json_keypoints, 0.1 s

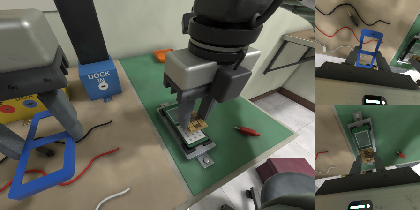R 250 -125 63, 0 1 -100, 16 -99 -1, 34. L 233 87 107, 0 0 -100, 17 -99 0, 51. Base. Head -15 44. Camera 119 -21 242, 69 -18 -70, -26 -97 0
{"right": {"points": [249.1, -126.3, 182.6, 245.1, -98.9, 62.8, 254.0, -152.0, 62.5]}, "left": {"points": [233.2, 87.1, 226.6, 239.3, 52.4, 106.6, 227.4, 122.1, 106.6]}, "base": [0.0, 0.0, 0.000], "head": [-0.260, 0.771]}

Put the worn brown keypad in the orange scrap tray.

{"right": {"points": [283.5, -132.3, 202.6, 281.7, -111.9, 82.7, 288.3, -151.7, 82.6]}, "left": {"points": [233.4, 87.1, 226.6, 238.1, 59.8, 106.6, 228.7, 114.7, 106.6]}, "base": [-0.1, 0.0, 0.000]}
